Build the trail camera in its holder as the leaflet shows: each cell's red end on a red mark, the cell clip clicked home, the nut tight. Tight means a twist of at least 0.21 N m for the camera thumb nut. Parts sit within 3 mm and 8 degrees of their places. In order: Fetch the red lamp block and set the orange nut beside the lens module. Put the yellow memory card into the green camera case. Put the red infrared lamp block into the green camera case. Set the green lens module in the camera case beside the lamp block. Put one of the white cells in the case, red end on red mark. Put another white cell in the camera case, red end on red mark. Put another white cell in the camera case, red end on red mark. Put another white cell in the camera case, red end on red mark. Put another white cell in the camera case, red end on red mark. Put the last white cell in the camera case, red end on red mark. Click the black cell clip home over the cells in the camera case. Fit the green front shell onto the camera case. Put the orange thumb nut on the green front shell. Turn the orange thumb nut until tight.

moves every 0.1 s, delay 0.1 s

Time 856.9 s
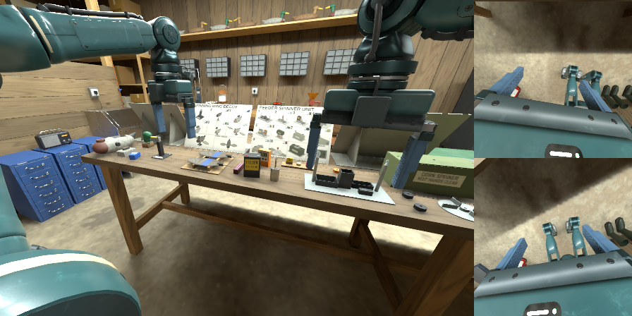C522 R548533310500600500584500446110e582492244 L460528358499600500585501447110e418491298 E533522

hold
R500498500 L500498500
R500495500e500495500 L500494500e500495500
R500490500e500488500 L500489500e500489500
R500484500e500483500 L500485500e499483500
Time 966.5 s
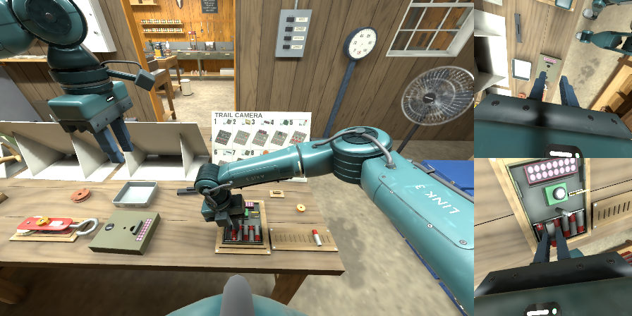C537 R499622319526597501597474497013e555544309 L442551317500600500501500400028e385512272 E500537

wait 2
R501503499499499500500
R501507498
R500509498
R500509499
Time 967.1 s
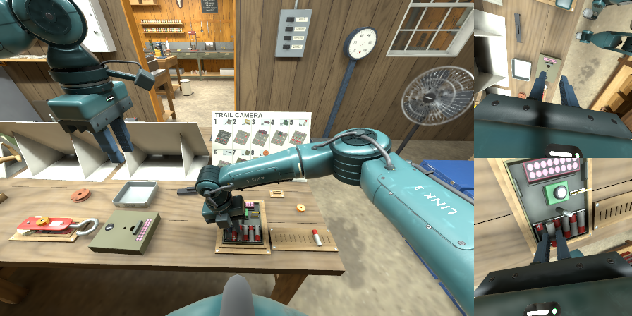C537 R500624319526597501597474498013e555545309 L442551317500600500501500400028e385512272 E500537

R500508500
R500507500
R500504500
hold
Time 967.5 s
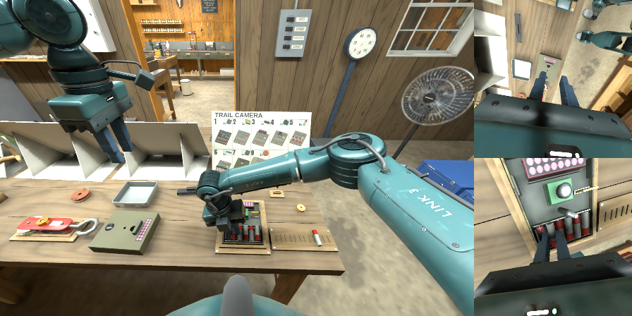C537 R500628318526597501597474498013e555547309 L442551317500600500501500400028e385512272 E500537

R500500500
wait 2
R500500500499500500510
R500500500499500500504
hold
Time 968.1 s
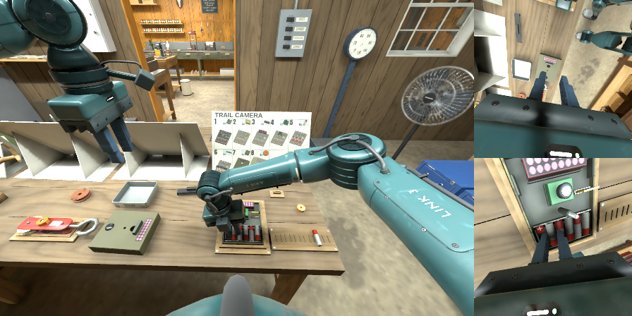C537 R500628319526597500597474498022e555547309 L442551317500600500501500400028e385512272 E500537

hold
R500497500
R500491500
R508488500
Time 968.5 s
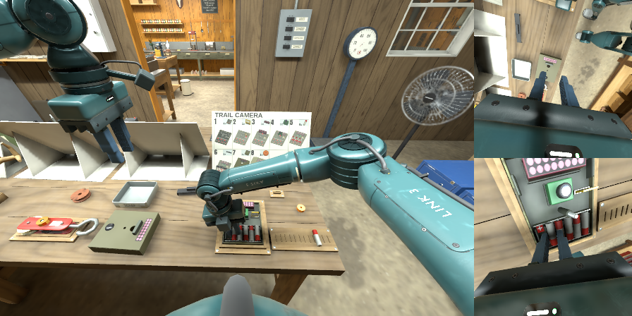C537 R500627318526597500597474498017e555547309 L442551317500600500501500400028e385512272 E500537

R521489499500500502500
R535492499500500504503
R545497498500500505500
R550500498500500506500
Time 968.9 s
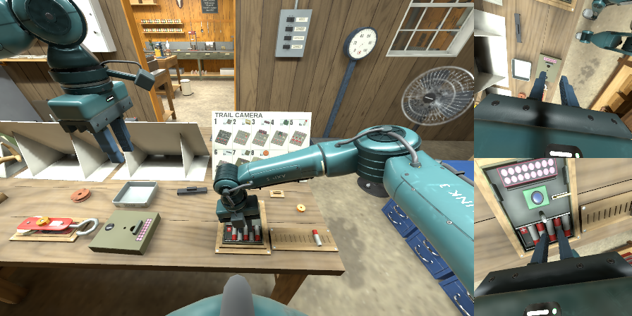C537 R511622318522598500598478498020e566543309 L442551317500600500501500400028e385512272 E500537

R552501498500500506500
R552501498500500506500
R551501499500500506500
R551501499500500505500
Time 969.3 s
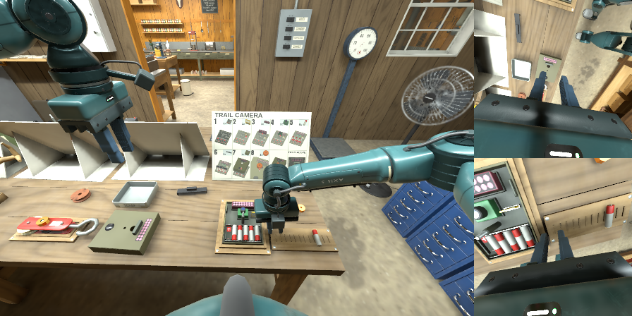C537 R534623317512599500599488498020e592541302 L442551317500600500501500400028e385512272 E500537

R552501498500500505500
R549501498500500505500
R544501498500500505500
R535501499500500504500
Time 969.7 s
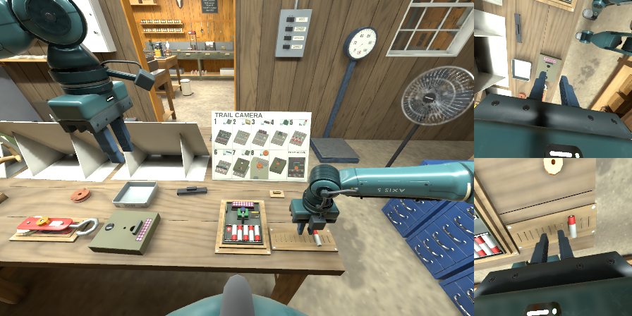C537 R556623316503600500600497498020e614541286 L441551317500600500501500400028e385512272 E500537

R524500500500500502500
R513500500
R504500500499500500500
hold
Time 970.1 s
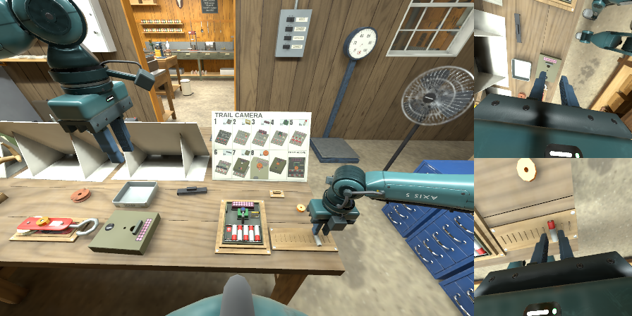C537 R565623316500600500600500498020e622541276 L441551317500600500501500400028e385512272 E500537

R500500500500500500500
hold
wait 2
R499504499
R499507498
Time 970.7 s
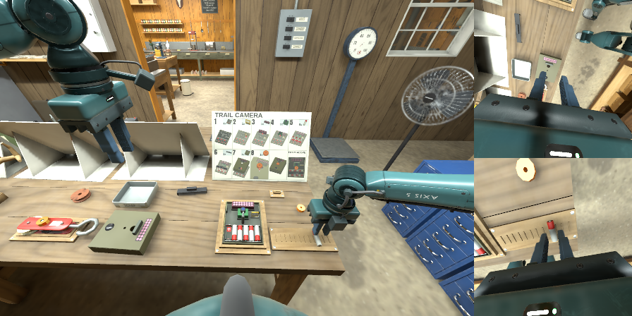C537 R565623316500600500600500498020e622541276 L442551317500600500501500400028e385512272 E500537

R499511498
R499513499
R499511499e496501505
R500508499
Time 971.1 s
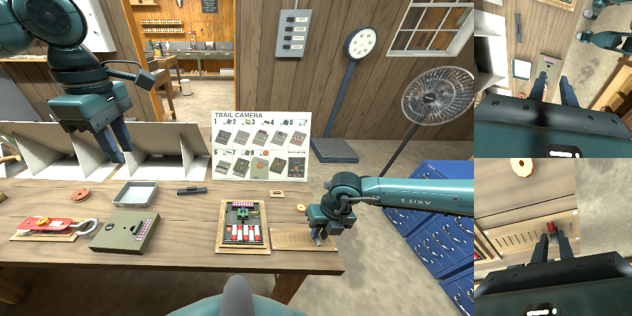C537 R565629315500600500600500498020e622543277 L442551317500600500501500400028e385512272 E500537

R500504500
hold
hold
R500500500500500500486
hold
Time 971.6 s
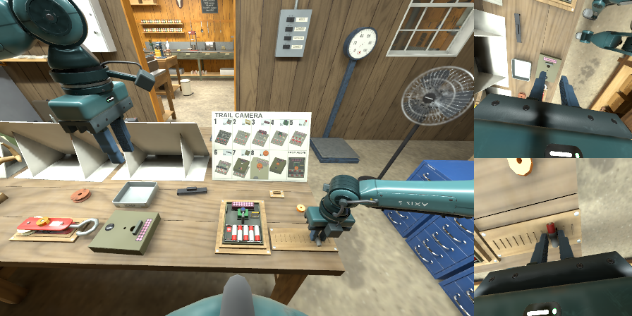C537 R564630315500600500600500498020e621543278 L442552317500600500501500400028e385512272 E500537

hold
hold
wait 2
R500494500
R500486500
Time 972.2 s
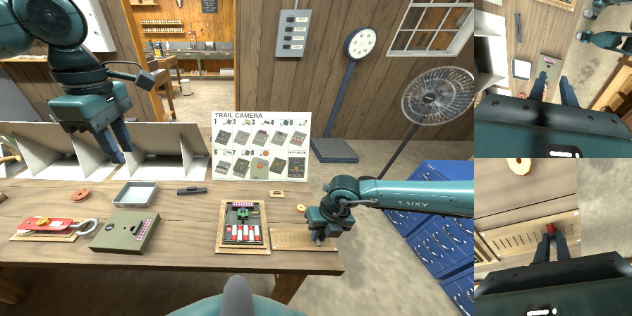C537 R565630315500600500600500498013e621543278 L442552317500600500501500400028e385512272 E500537

R499474500
R496463500
R485461501500500499500
R471466502
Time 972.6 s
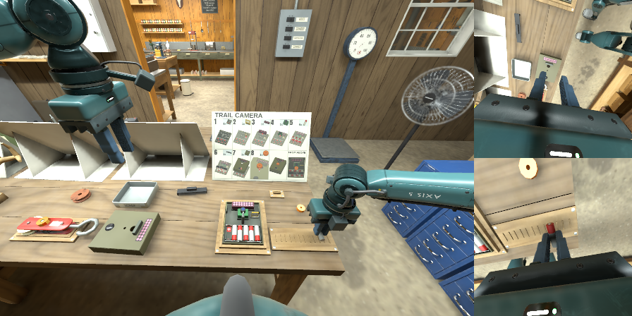C537 R564619315500600500600500498013e622540276 L441552317500600500501500400028e385512272 E500537

R458479502499500498500
R451492502499500497500e464491539
R448499502500500497500e456493540
R447500503500500498500
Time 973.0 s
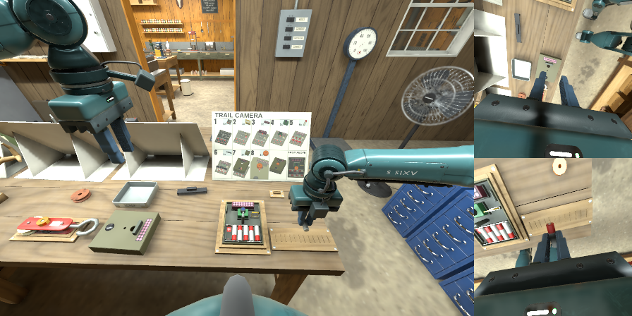C537 R547609316503600500600497498013e612535288 L442552317500600500501500400028e385512272 E500537

R447500502500500498500
R448500502
R448500502500500499500
R448500503500500498500
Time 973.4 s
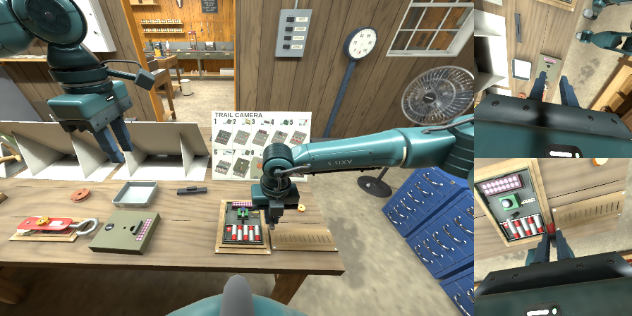C537 R523609317507600500600493498013e590534302 L442551317500600500501500400028e385512272 E500537

R449504502500500497500
R452510502500500498500
R464521502501500499500
R478530501
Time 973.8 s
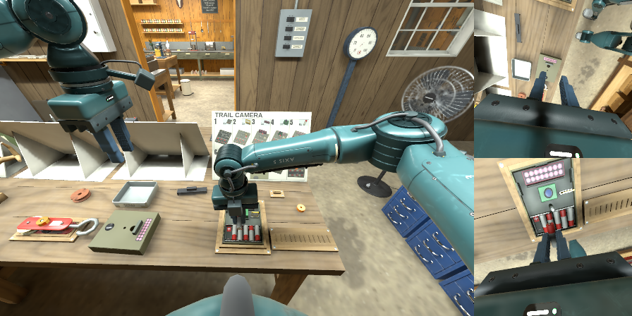C537 R501611318511599499599489498013e567537309 L442551317500600500501500400028e385512272 E500537

R490527501
R498518501
R501508501
hold
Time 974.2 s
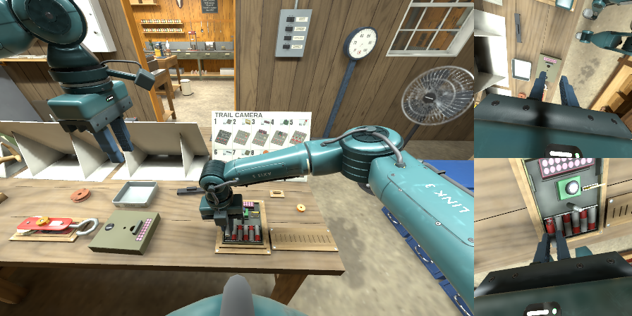C537 R495622318511599500599489498013e559544309 L442551317500600500501500400028e385512272 E500537

R500500500
hold
hold
R501505499
R501509499
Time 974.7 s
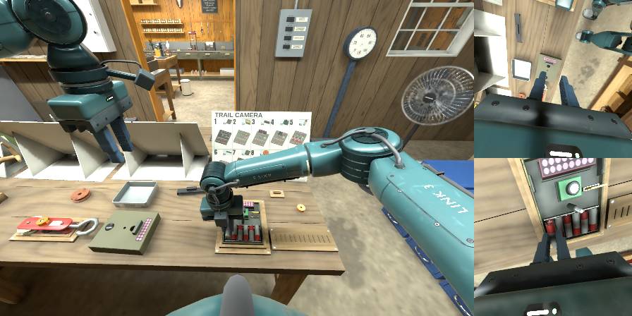C537 R495623319511599500599489498013e559544309 L442551317500600500501500400028e385512272 E500537

R500510500500501500500
R500509500
R500506500
R500502500e498499500
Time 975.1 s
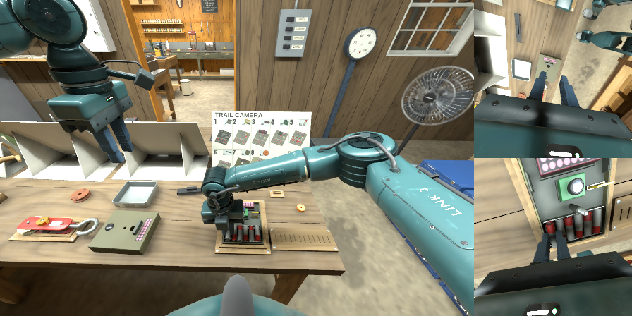C537 R495627318511599500599489497013e559547309 L442551317500600500501500400028e385512272 E500537

Re499498500
hold
hold
hold
R500500500500500500510
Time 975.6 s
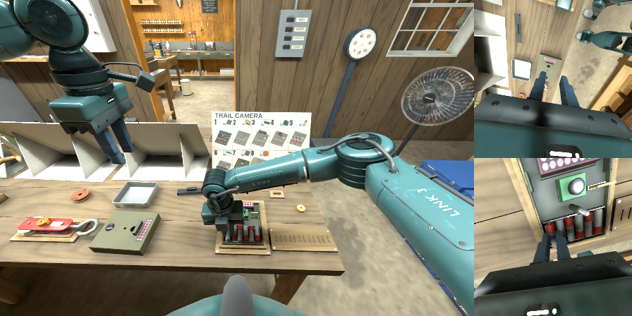C537 R495628318511599500599489497013e558547309 L442552317500600500501500400028e385512272 E500537

R500500500500500500504
hold
hold
R500499500
R500494500
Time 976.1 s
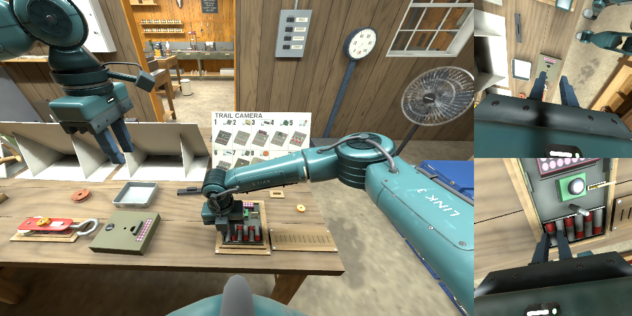C537 R495628318511599500599489497017e558547309 L442552317500600500501500400028e385512272 E500537

R500487500
R500476500
R500465500
R501455500
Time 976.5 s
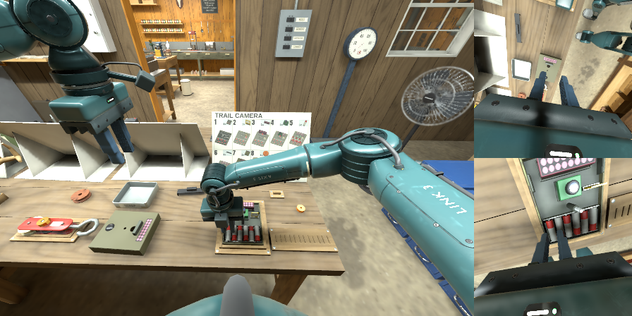C537 R495622318511599500599489497017e559544309 L442552317500600500501500400028e385512272 E500537

R502450500
R508449500
R518451500 L500501501500500500493
R530457499499500501500e532476492 L502504505
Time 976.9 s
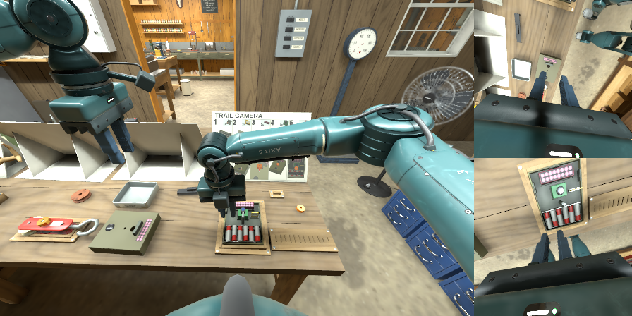C537 R497600318511599500599489497017e564532309 L442552317500600500501500400028e385512272 E500537

R540463499499500502500e543479488 L504510510
R546467499500500502500e548484484 L507519519500499500500
R547469499500500502500e547488481 L510528528
R548470499499500502500e547490477 L512534535500498500500
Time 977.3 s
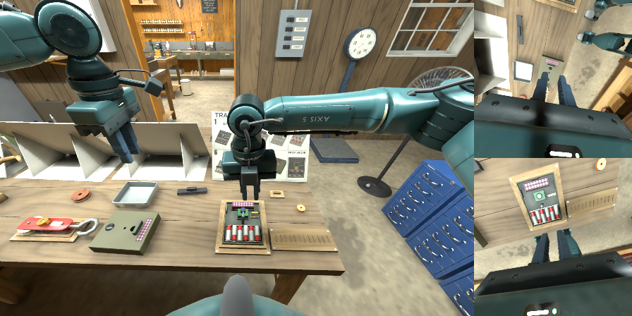C537 R513582318508600500600492497017e581523304 L443556322500600500501500400021e387513276 E500537

R548470500499500502500 L513537538500498500500
R548470499500500502500 L514538538500498500500
R548470499500500502500 L514538538501498499500
R548470499 L513538538501498499500
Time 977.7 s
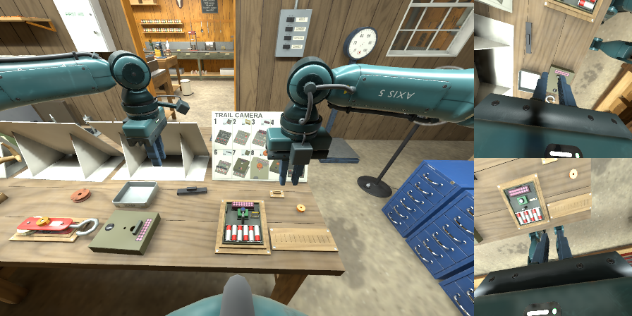C537 R534569317504600500600496497017e602519292 L448572338500600499505499400021e395518287 E500537

R547471499500500501500 L513538538501497500500e528515524
R541475499499500502500 L513540537
R534479500 L512542534501498500500
R524485500500500501500e511498485 L509547526
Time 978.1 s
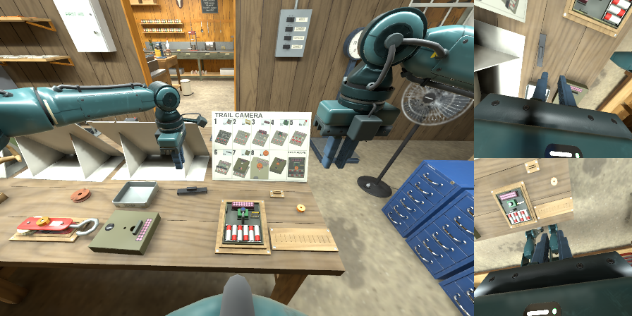C537 R554556317501600500600499497017e616520280 L453589355500600500508500400021e407526298 E500537

R514491500 L506551517501499499500
R506496499 L504550508
L501545503e507522504
L500533501e505514502
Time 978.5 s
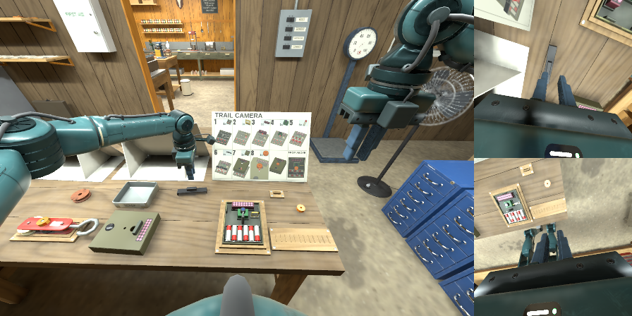C537 R561552317500600500600500497017e619520275 L456611363500600500510500401021e415538304 E500537

L500519500500500500500
L501508500
hold
L500500500
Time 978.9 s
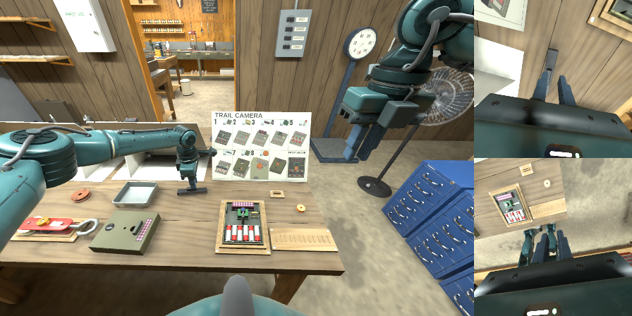C537 R561552317500600500600500497017e619519275 L456621363500600500510500401021e418543304 E500537

hold
hold
hold
L496503502
L492508503500499500500
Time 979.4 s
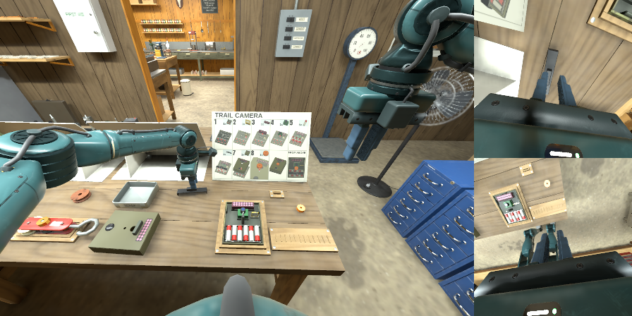C537 R561552317500600500600500497017e619519275 L456622363500600500510500400021e417543304 E500537

L490513504500498499500
L490515504
L494514503500499500500
L499511501
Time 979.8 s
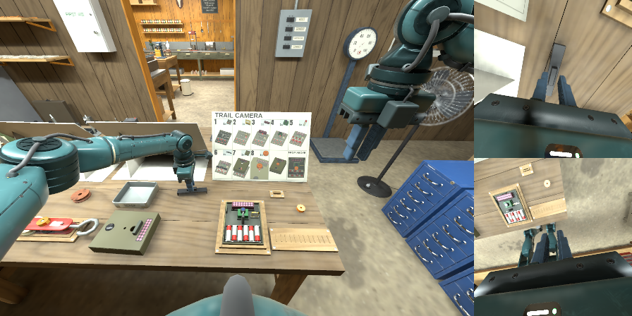C537 R561552317500600500600500497017e619519275 L452627364500600500512500401021e417546304 E500537

L501507500
hold
hold
L500500500500500500479
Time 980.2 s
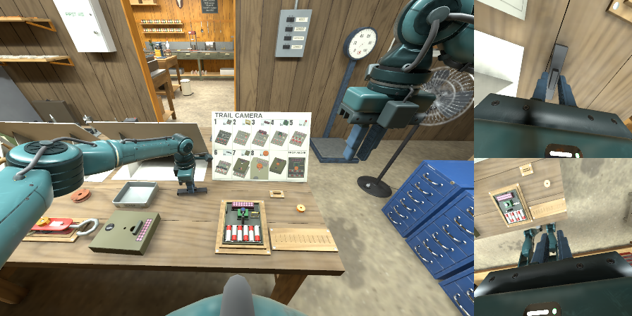C537 R561552317500600500600500497017e619519275 L452630365500600500512500401021e418548304 E500537

hold
hold
hold
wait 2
L499494500
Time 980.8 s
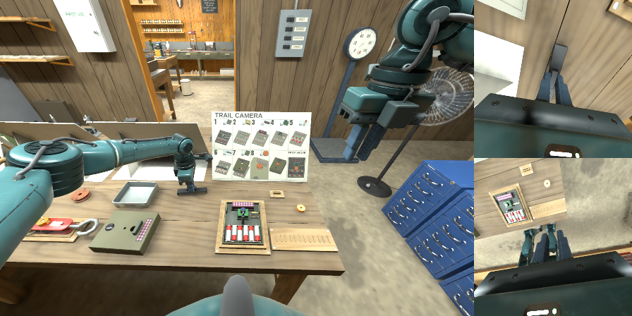C537 R561552317500600500600500497017e619519275 L452630365500600500512500401011e418548304 E500537

L499486500
L500473500
L502463498e492477498
L507457492e492473497
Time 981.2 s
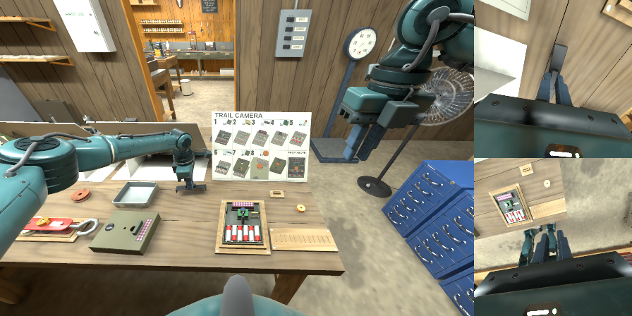C537 R561552317500600500600500497017e619519275 L452623365500600500512500401011e416545304 E500537

L516459484500501500500e493473496
L527473475500502500500
L534488468499502501500
L539496465499503500500
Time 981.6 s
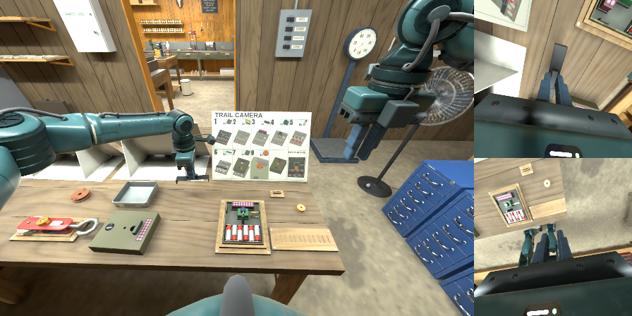C537 R561551317500600500600500497017e619519275 L459607358501600501511501401011e413534302 E500537

L540500464500503499500
L540500464500503499500
L539500464499503500500e516494505
L539500465499503500500e521493506
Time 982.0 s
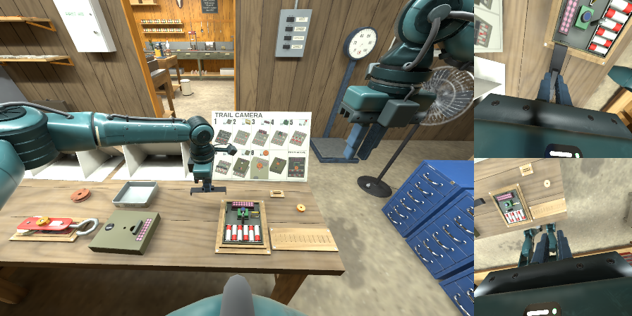C537 R561551317500600500600500497017e619519275 L477606342501600500506500400011e417532303 E500537

L539501465499503500500e522496506
L539504464499503499500e526501507
L537509466500503499500e526502506
L528520475
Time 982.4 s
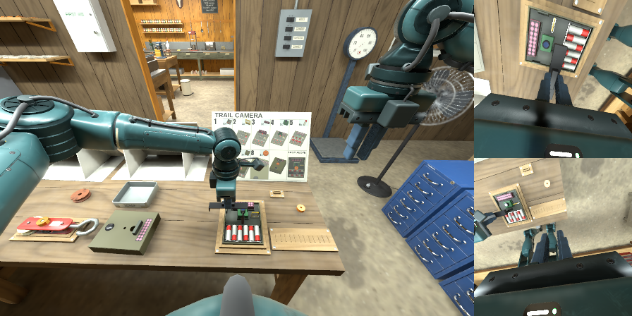C537 R561551317500600500600500497017e619519275 L495607327500600499502499400011e427530306 E500537

L518529484
L509526493
L503517498
R500500500 L500508500
